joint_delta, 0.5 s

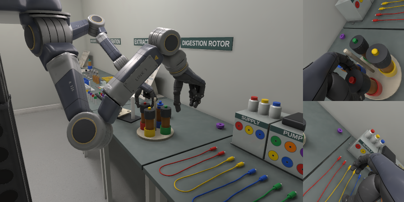R joints 71 43 -43 106 50 -97 -11, 452 -381 1032, 0 0 -100, 99 15 0, 57, tips 15 10 124, 24 83 125, 6 83 125, -10 40 66, -21 39 60. L joints 15 100 -127 94 52 -32 76, 499 -5 920, 0 1 -100, -84 55 1, 50, tips 16 -13 124, 24 -78 125, 5 -79 125, -10 -41 57, -22 -41 52. Torso joints 631. Base. Camera 27 -891 1245, 48 83 -29, 87 -50 -1

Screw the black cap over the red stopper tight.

R498506503500504496504499t500500500i501500500m500500500r500500500l500500500 L376416607435538052903507t499503500i500496500m501496500r500501506l501501507 T496 B500500500
